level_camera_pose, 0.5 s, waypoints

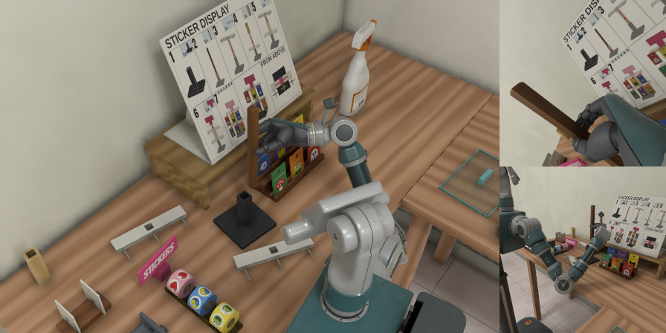R 6 937 973, -76 12 -64, -64 0 76, 14, tips 15 32 124, 23 60 125, 7 61 125, -10 42 56, -22 42 51. Base. Camera 1209, 0 72 70, 100 1 0
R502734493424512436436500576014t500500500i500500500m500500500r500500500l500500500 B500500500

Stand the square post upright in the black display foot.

R496737488425512435435501576000t501515495i500493498m499494498
